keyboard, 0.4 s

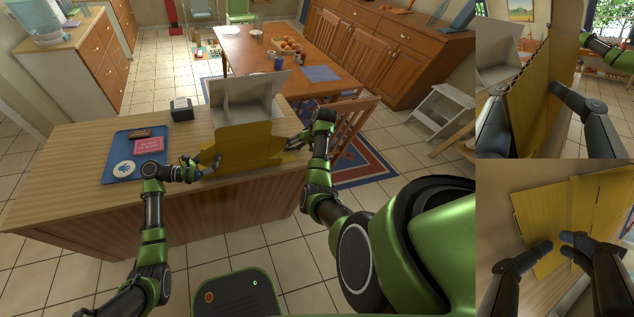R 247 683 595, -68 74 1, -72 -66 -19, 8, tips 0 -11 144, 12 14 147, -12 14 147. L -74 545 430, 83 -1 56, 56 1 -83, 0, tips 0 0 143, 12 -14 145, -12 -14 144. Base. Head -14 52. Camera 1525, 0 79 61, 100 0 0

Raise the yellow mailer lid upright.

R> z38 L> a11 f9 w40 k13 q1 l3
